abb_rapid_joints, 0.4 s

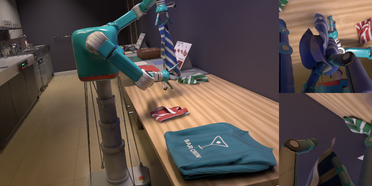R joints 44 9 -77 84 -37 -60 17, 504 83 935, 91 37 -18, -31 91 27, 38, tips 0 -26 123, 94 0 111, 0 25 123, -94 0 111. L joints 107 48 -64 86 -69 102 18, 453 120 1295, 8 -11 -99, 66 -74 13, 0, tips 0 8 121, 83 0 119, 0 -3 118, -84 0 118. Torso joints 530. Base. Camera 176 -1625 1357, 3 96 -29, 99 -7 -11
T_ROB_R: MoveAbsJ [44.3,8.8,-76.7,84.5,-37.5,-60.1,16.8], vmax, fine, tool0;
T_ROB_R: g_MoveTo 37.9;
T_ROB_R: Set_thumb [0.0,-25.8,123.3];
T_ROB_R: Set_index [94.0,0.0,110.6];
T_ROB_R: Set_middle [0.0,25.5,123.3];
T_ROB_R: Set_ring [-93.6,0.0,110.9];
T_ROB_L: MoveAbsJ [107.1,48.2,-63.8,86.3,-69.0,101.8,18.2], vmax, fine, tool0;
T_ROB_L: g_MoveTo 0.0;
T_ROB_L: Set_thumb [0.0,7.6,120.8];
T_ROB_L: Set_index [83.1,0.0,118.8];
T_ROB_L: Set_middle [0.0,-3.3,118.1];
T_ROB_L: Set_ring [-83.7,0.0,118.4];
Set_torso [529.9];
Set_base [0.0,0.0,0.0];

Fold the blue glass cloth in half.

T_ROB_R: MoveAbsJ [44.5,8.6,-76.5,83.8,-37.3,-59.6,16.9], vmax, fine, tool0;
T_ROB_R: g_MoveTo 22.8;
T_ROB_R: Set_thumb [0.0,-17.8,120.4];
T_ROB_R: Set_index [95.0,0.0,109.6];
T_ROB_R: Set_middle [0.0,13.6,119.5];
T_ROB_R: Set_ring [-94.9,0.0,109.5];
T_ROB_L: Set_thumb [0.0,-15.5,101.9];
T_ROB_L: Set_index [84.7,0.0,117.3];
T_ROB_L: Set_middle [0.0,24.5,92.1];
T_ROB_L: Set_ring [-84.7,0.0,118.1];
Set_base [-0.1,0.0,0.0];
